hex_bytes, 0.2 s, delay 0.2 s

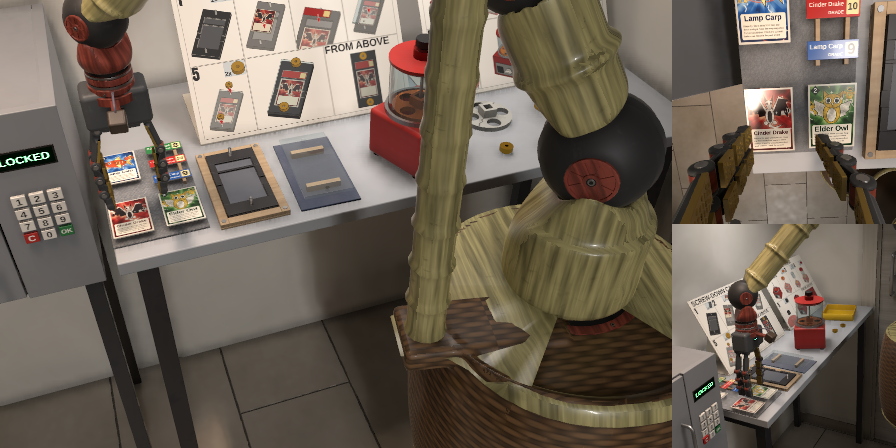R -310 694 896, 0 100 -1, 94 0 33, 67. Camera 775, 0 65 76, 100 0 0

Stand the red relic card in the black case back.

8347B188E8008008007D4
